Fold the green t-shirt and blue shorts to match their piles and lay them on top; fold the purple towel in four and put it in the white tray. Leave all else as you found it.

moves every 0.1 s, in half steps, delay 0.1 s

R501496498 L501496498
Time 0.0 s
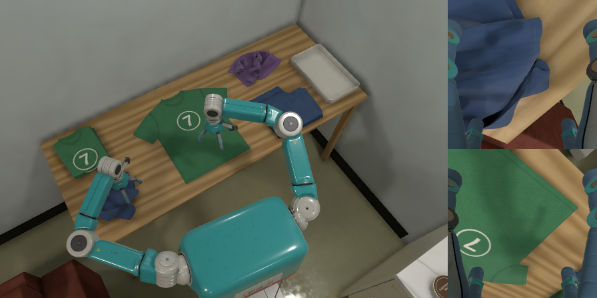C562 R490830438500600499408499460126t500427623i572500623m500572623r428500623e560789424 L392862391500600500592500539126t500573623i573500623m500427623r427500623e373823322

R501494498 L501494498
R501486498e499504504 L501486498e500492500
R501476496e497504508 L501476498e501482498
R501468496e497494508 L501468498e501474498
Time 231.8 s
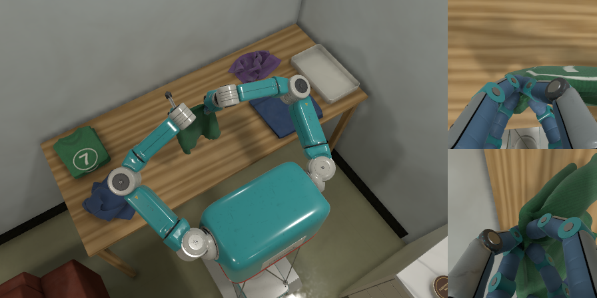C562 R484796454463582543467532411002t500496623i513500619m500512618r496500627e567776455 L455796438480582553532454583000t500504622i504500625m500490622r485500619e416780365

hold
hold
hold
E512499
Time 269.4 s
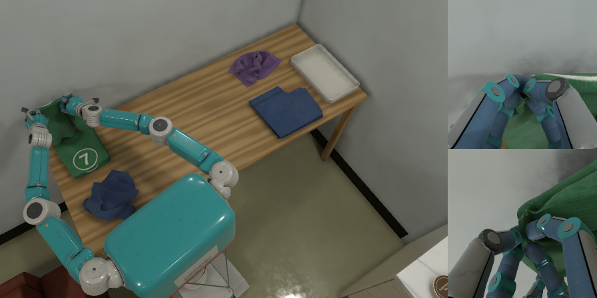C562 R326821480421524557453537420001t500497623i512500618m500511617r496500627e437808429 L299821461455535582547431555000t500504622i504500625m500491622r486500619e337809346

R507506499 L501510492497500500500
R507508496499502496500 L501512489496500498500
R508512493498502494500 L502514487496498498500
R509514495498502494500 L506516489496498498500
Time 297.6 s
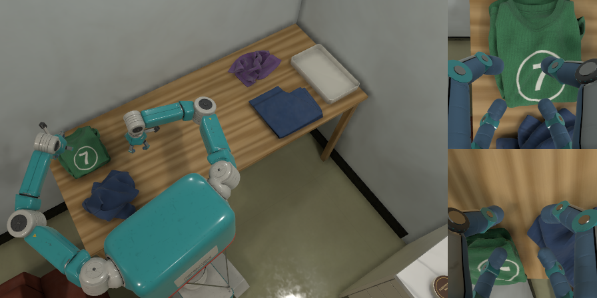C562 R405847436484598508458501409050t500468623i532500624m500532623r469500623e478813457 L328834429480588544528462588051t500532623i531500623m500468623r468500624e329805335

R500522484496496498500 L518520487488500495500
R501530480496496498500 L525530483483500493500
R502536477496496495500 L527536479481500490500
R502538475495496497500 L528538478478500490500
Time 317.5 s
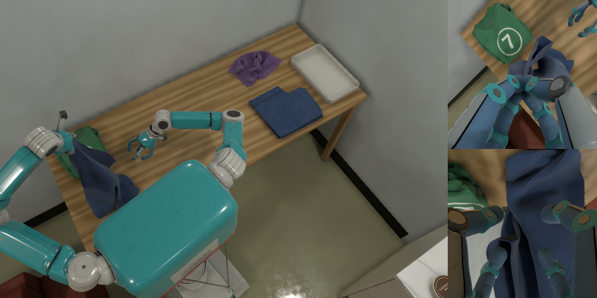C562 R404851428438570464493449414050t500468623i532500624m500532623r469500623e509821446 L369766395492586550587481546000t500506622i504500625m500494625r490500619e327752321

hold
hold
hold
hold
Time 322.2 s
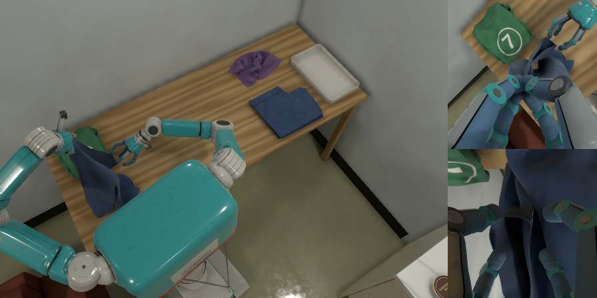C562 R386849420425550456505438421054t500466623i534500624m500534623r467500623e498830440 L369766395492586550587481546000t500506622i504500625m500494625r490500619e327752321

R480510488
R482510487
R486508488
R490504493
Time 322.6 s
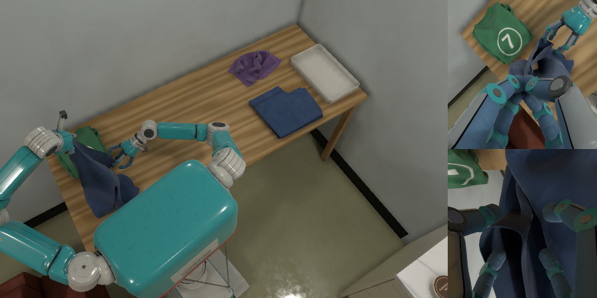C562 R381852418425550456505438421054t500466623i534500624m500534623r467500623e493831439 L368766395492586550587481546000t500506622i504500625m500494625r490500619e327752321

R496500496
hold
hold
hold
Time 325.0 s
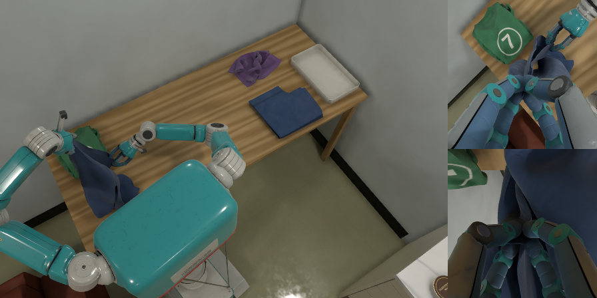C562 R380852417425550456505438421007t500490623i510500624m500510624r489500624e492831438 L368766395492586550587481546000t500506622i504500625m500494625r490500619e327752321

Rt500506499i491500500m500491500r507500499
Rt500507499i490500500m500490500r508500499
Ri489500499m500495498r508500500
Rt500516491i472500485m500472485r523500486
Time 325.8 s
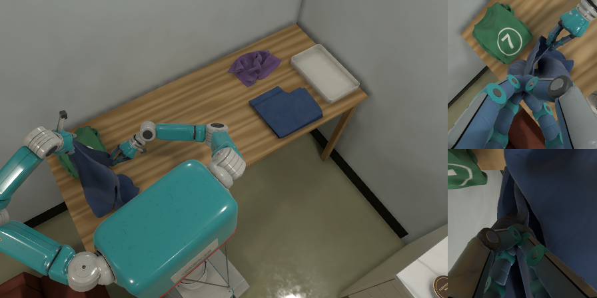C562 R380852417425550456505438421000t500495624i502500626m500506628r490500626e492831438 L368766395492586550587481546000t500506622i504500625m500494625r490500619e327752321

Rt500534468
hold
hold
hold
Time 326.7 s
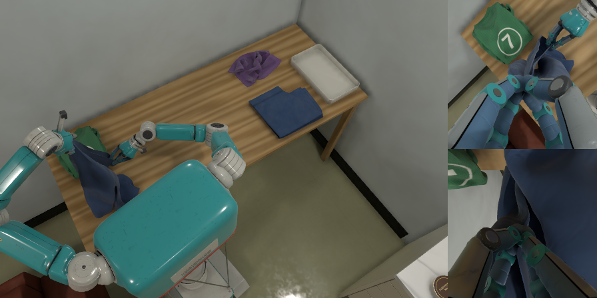C562 R380852417425550456505438421000t500495624i502500626m500507628r490500626e492831438 L369766395492586550587481546000t500506622i504500625m500494625r490500619e327752321

hold
hold
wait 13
R506494500 L501496496
R511490503503500500500
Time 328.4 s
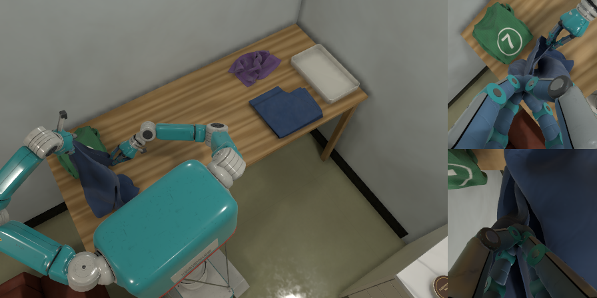C562 R380852417425550456505438421000t500495624i502500626m500507628r490500626e492831438 L368766395492586550587481546000t500506622i504500625m500494625r490500619e327752321

R518486505504500499500 L500496494
R523484503503500497500 L500496494
R527480505504502496500 L499496493
R532474508507502496500 L499496493
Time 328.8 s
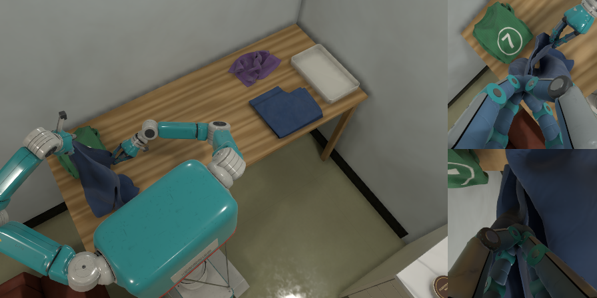C562 R383850418426552457504440420000t500495624i502500626m500507628r490500626e495830440 L368766395492586550587481546000t500506622i504500625m500494625r490500619e327752321

R537470506507502496500 L497496491
R539466509507502496500 L497496491
R542460512510502493500 L497496489
R545454515513504490500 L496496487
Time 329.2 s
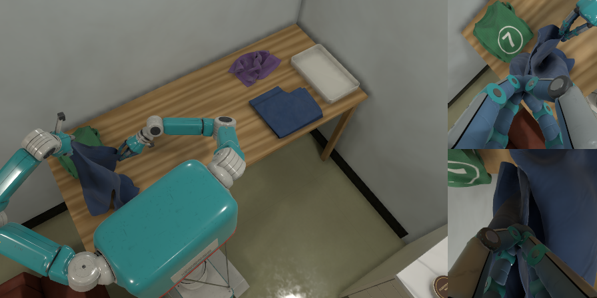C562 R391845420427556461501444417000t500495624i502500626m500507628r490500626e501826443 L367766393492586550587481546000t500506622i504500625m500494625r490500619e327753319

R546450516516504490500 L495492486
R546448516517504489500 L495490486
R544446516517506489500 L495488486
R542442515517506489500 L492488486
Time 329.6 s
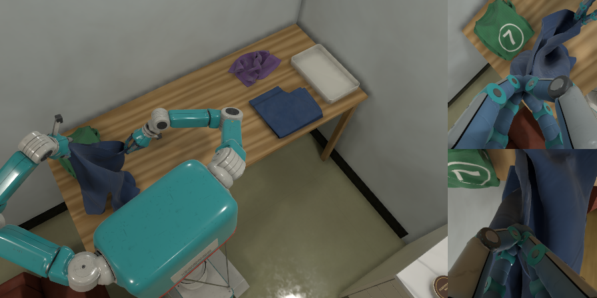C562 R401835424430565470494454411000t500495624i502500626m500507628r490500626e507817449 L366766391492586550587481546000t500506622i504500625m500494625r490500619e326753317

R539442512517504489500 L492488486
R537440512517504489500 L493490484
R535440513519506490500 L495490486
R535438510517506492500 L495490486501498499500
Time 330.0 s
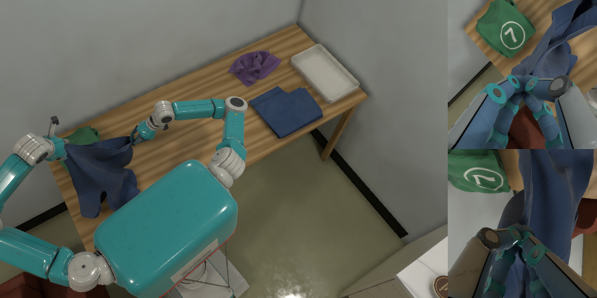C562 R409824428435574482487467407000t500495624i502500626m500507628r490500626e510805453 L364764388492586550587481546000t500506622i504500625m500494625r490500619e325752314

R534436509516506490500 L496492484
R531434509516504490500 L496492484501498499500
R530432508517504492500 L493492484500496497500
R528432506517506492500 L493492484
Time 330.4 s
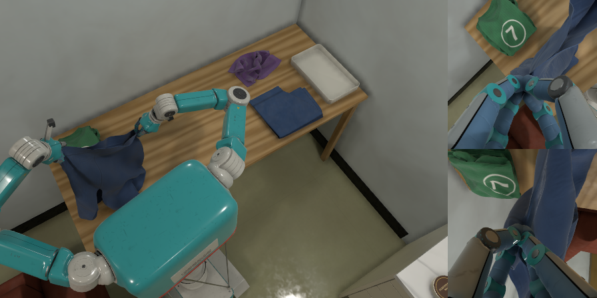C562 R416811431440580495481480404000t500495624i501500626m500507628r490500626e512793456 L363763385492586551586480547000t500506622i504500625m500494625r490500619e324752311

R525432506517506492500 L495492486500498500500
R521430505517504492500 L495492486500498500500
R516432502516504490500 L496492487
R511430500516506490500 L496490487500498497500
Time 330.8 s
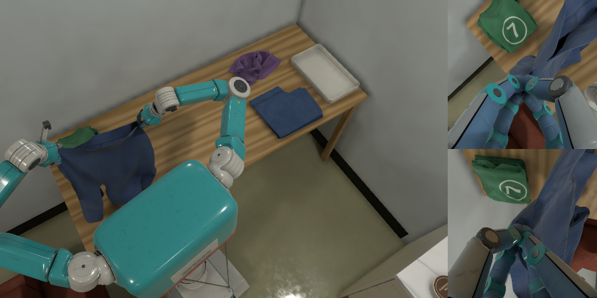C562 R422796432445583507477493403000t500495624i501500626m500507628r490500626e510781458 L361762383492586551585479549000t500506622i504500625m500494625r490500619e323752308

R509432497514506492500 L496490487500496497500
R507430496513504493500 L495490486
R507430496511502492500 L496492487500498500500
R506432497510502493500e482440490 L496492487501498499500
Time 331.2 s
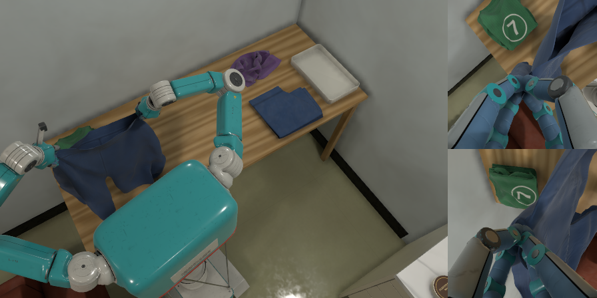C562 R424782433451585518473505404000t500494624i501500626m500507628r490500626e504769457 L360761380492586551584478550000t500506622i504500625m500494625r490500619e323752306

R506438497510504493500e493434487 L497492489501496499500
R506442497509504494500e499436484 L499492490
R504448496509502494500e500440483 L499492493500498500500
R503456497507502496500e503450483 L499494493
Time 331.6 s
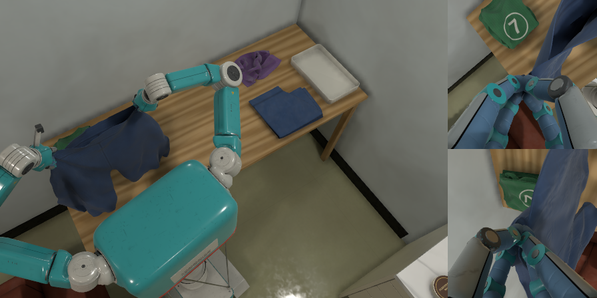C562 R425769433456586526472514405000t500494624i501500626m500507628r490500626e501755455 L359760378492586551582477552000t500506622i504500625m500494625r490500619e322752304

R501462499506502497500e502460484 L497492494
R503468497506502497500e500470489 L499492493500498500500
R503474497e497478491
R500480497503500500500 L501496496
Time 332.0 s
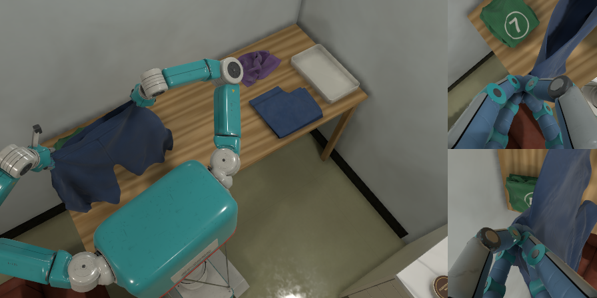C562 R425761433459586530471519406000t500494624i501500626m500507628r490500626e501746452 L358759377492586551582477553000t500506622i504500625m500494625r490500619e322751303

R501488499
hold
hold
hold
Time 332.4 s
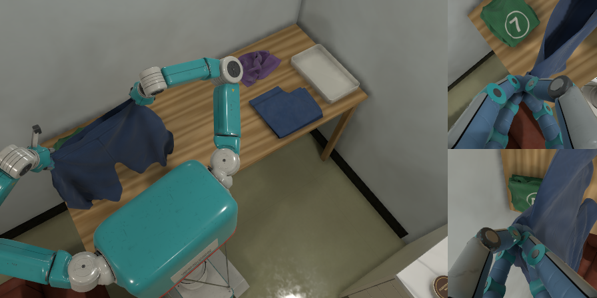C562 R425759433459586531471520406000t500494624i501500626m500507628r490500626e501744451 L358759377492586551582477553000t500506622i504500625m500494625r490500619e322751303

hold
hold
L501498499
L503498497
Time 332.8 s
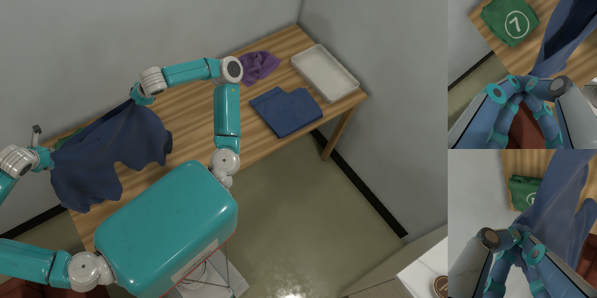C562 R425759433459586531471520406000t500494624i501500626m500507628r490500626e501745451 L358759377492586551582477553000t500506622i504500625m500494625r490500619e322751303

hold
hold
hold
hold
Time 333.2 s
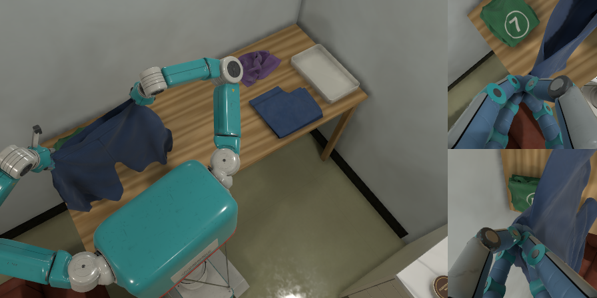C562 R425759433459586531471520406000t500494624i501500626m500507628r490500626e501745451 L358759377492586551582477553000t500506622i504500625m500494625r490500619e322751303

hold
hold
hold
hold
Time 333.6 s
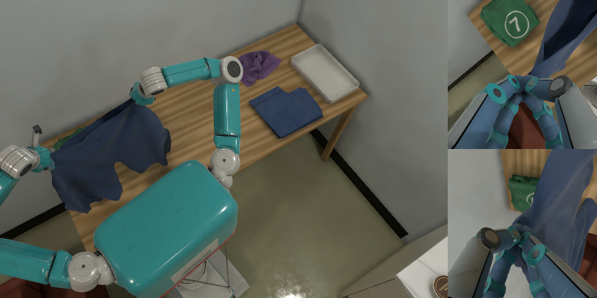C562 R425759433459586531471520406000t500494624i501500626m500507628r490500626e501745451 L358759377492586551582477553000t500506622i504500625m500494625r490500619e322751303

hold
hold
hold
hold
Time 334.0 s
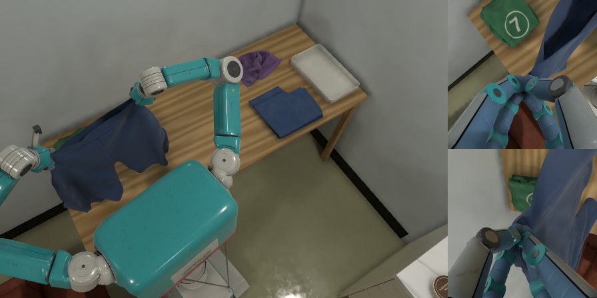C562 R425759433459586531471520406000t500494624i501500626m500507628r490500626e501745451 L358759377492586551582477553000t500506622i504500625m500494625r490500619e322751303

hold
hold
hold
hold
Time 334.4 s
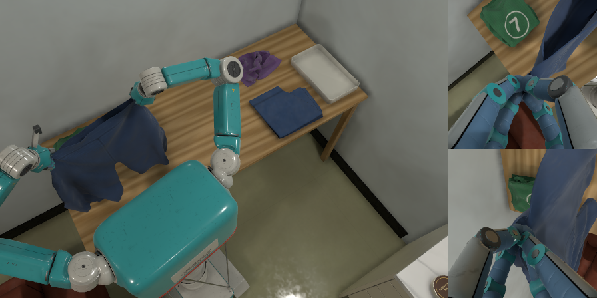C562 R425759433459586531471520406000t500494624i501500626m500507628r490500626e501745451 L358759377492586551582477553000t500506622i504500625m500494625r490500619e322751303

hold
hold
hold
hold
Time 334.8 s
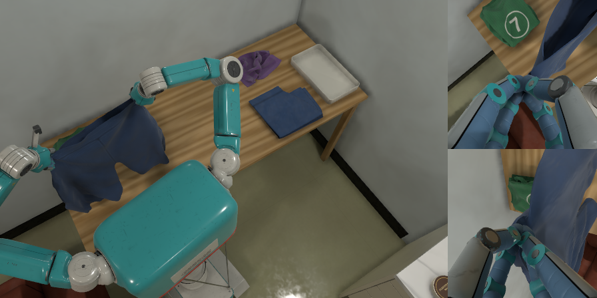C562 R425759433459586531471520406000t500494624i501500626m500507628r490500626e501745451 L358759377492586551582477553000t500506622i504500625m500494625r490500619e322751303

hold
hold
hold
hold
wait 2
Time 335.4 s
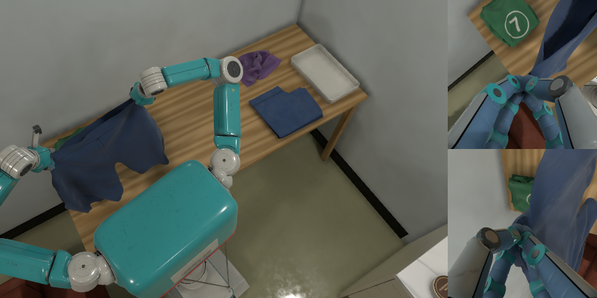C562 R425759433459586531471520406000t500494624i501500626m500507628r490500626e501745451 L358759377492586551582477553000t500506622i504500625m500494625r490500619e322751303

hold
hold
hold
hold
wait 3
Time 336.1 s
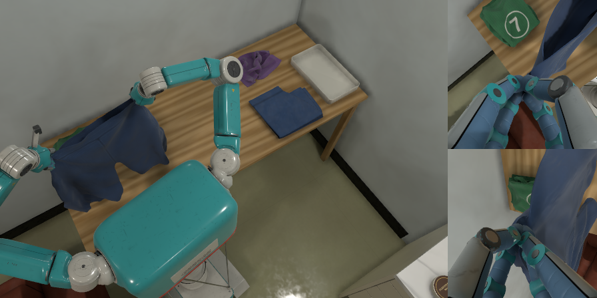C562 R425759433459586531471520406000t500494624i501500626m500507628r490500626e501745451 L358759377492586551582477553000t500506622i504500625m500494625r490500619e322751303

hold
hold
hold
hold
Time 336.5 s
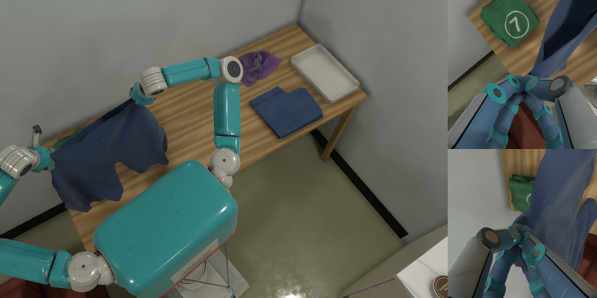C562 R425759433459586531471520406000t500494624i501500626m500507628r490500626e501745451 L358759377492586551582477553000t500506622i504500625m500494625r490500619e322751303

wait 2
B500500499
B499500491
B497500479
B494500464
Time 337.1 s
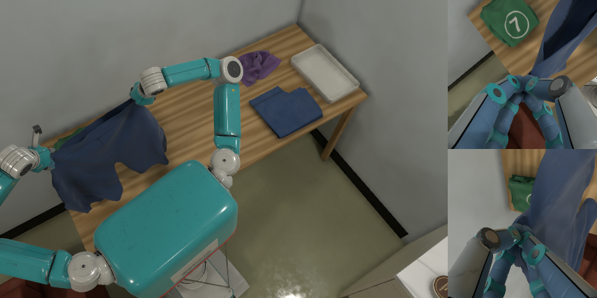C562 R426759433459586531470520407000t500494624i501500626m500507628r490500626e502745451 L358759378492586551582477552000t500506622i504500625m500494625r490500619e322751304

L506496497 B492499453
R506496497500502500500 L504496498 B491497442
B491496433
B490495423
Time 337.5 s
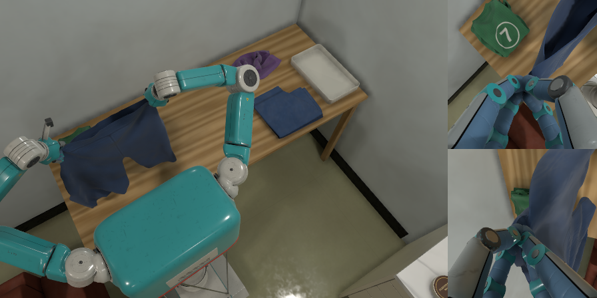C562 R440759432463586536459520411000t500495624i501500626m500506628r490500626e517744441 L366759385498586551588477542000t500506622i504500625m500494625r490500619e321751316

L502498501 B489493418
R502496497 B488491415
L501496498501500498500 B488489414
B489487414
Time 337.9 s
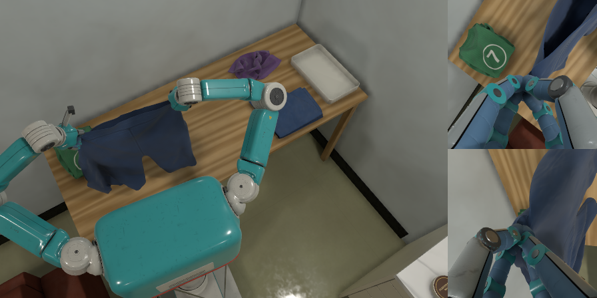C562 R461759428471586543442520421000t500495624i501500626m500506628r490500626e539744422 L380759397508586551594477524000t500506622i504500625m500494625r490500619e322751338

B491485418
B493483427
B495481438
B497479451
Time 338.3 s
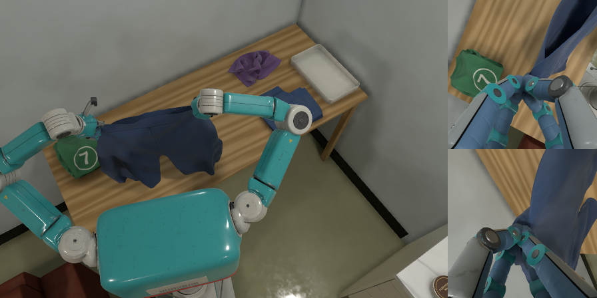C562 R481759421480586547428520433000t500495624i501500626m500506628r490500626e556744400 L396759405518586548597476506000t500506622i504500625m500494625r490500619e328751358

B500478466
L498498500 B500477484
R500498502 L498498500 B490476509
R495496497 L495496493500500500500 B474475527
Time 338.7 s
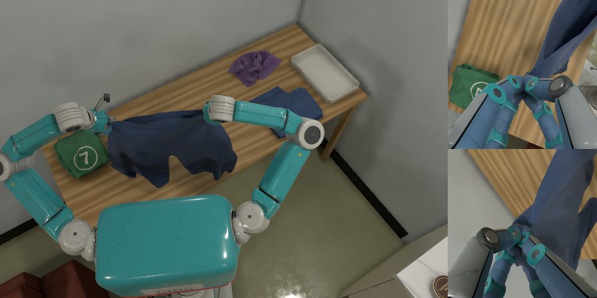C562 R489759417484586549423520439000t500495624i501500626m500506628r490500626e562744390 L403759409522586547597476498000t500506622i504500625m500494625r490500619e331751367

R496490483502498499500 B461478527
L504490478 B455482529
L504494495 B454485529
R497502507 B462487524
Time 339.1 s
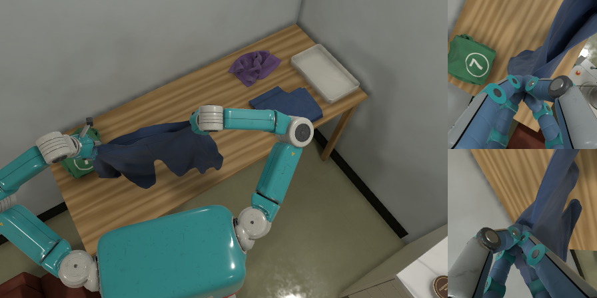C562 R478758404476586546434521427000t500494624i501500626m500506628r490500626e554744390 L394758382514586550596476513000t500506622i504500625m500494625r490500619e329751331

B475487513
B490487496
hold
hold
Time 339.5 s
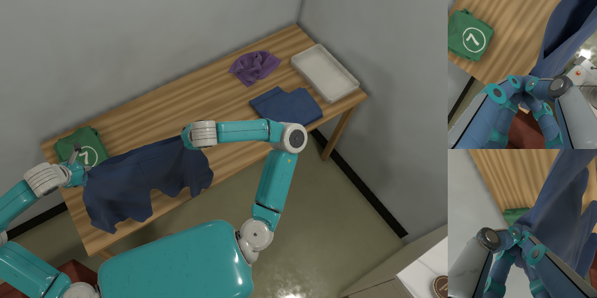C562 R473759393473586544440521423000t500494624i501500626m500506628r490500626e550744385 L390758364511585551595476521000t500506622i504500625m500494625r490500619e331751309

hold
hold
hold
hold
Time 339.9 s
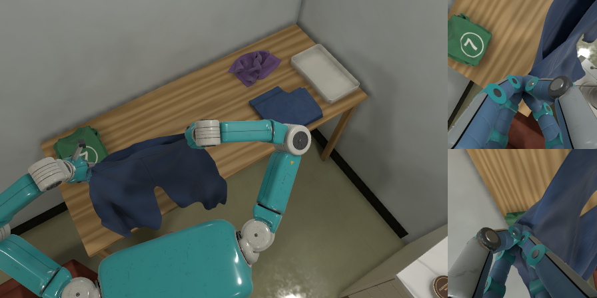C562 R475759394474586544438520424000t500494624i501500626m500506628r490500626e552744383 L392759367512586550595476519000t500506622i504500625m500494625r490500619e331751311

hold
hold
hold
B500500500
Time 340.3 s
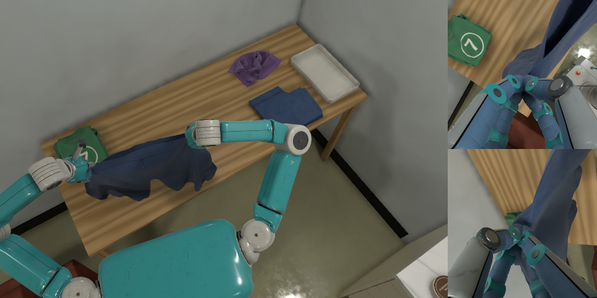C562 R475759394474586544438520424000t500494624i501500626m500506628r490500626e552744383 L392759367512586550595476519000t500506622i504500625m500494625r490500619e331751311

L501496498
hold
hold
hold
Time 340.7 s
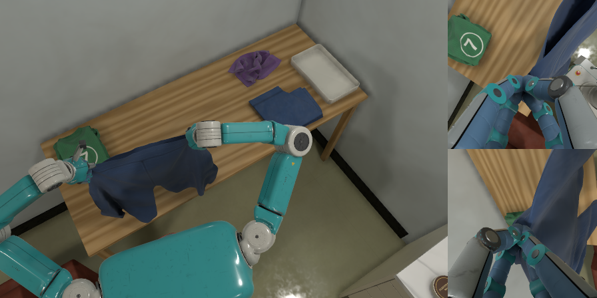C562 R475759393474586544438520424000t500494624i501500626m500506628r490500626e552744383 L392759366512586550595476519000t500506622i504500625m500494625r490500619e331751311

R501498498
hold
hold
hold
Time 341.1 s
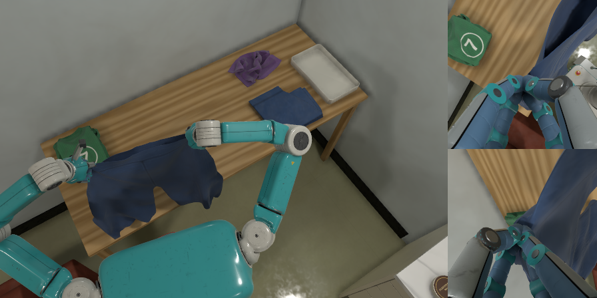C562 R475759394474586544438520424000t500494624i501500626m500506628r490500626e552744383 L392759367512586550595476519000t500506622i504500625m500494625r490500619e331751312

hold
hold
hold
hold
